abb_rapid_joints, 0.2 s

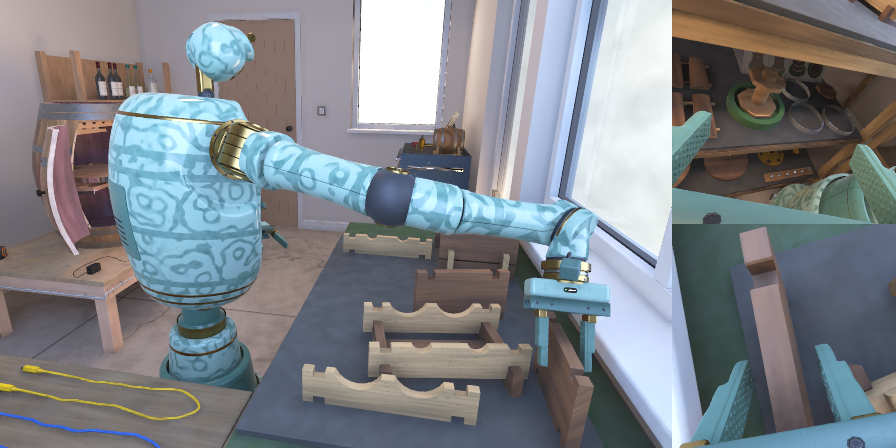R joints 71 73 -72 45 98 -110 -33, 331 -761 101, -35 -32 -88, -67 74 0, 49. L joints -10 57 -23 107 140 -52 104, 314 202 -10, 21 -91 -36, -93 -30 20, 110. Torso joints 356. Base. Camera -269 -1002 487, 55 78 -30, 82 -57 1
T_ROB_R: MoveAbsJ [70.5,72.9,-71.5,45.1,98.1,-109.7,-33.4], vmax, fine, tool0;
T_ROB_R: g_MoveTo 49.4;
T_ROB_L: MoveAbsJ [-9.9,57.0,-22.6,106.9,140.3,-51.7,104.3], vmax, fine, tool0;
T_ROB_L: g_MoveTo 110.0;
Set_torso [355.5];
Set_base [0.0,0.0,0.0];

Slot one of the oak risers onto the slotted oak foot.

T_ROB_R: MoveAbsJ [70.6,72.9,-71.5,45.0,98.1,-109.8,-33.4], vmax, fine, tool0;
T_ROB_R: g_MoveTo 9.4;
Set_base [0.1,0.1,0.0];
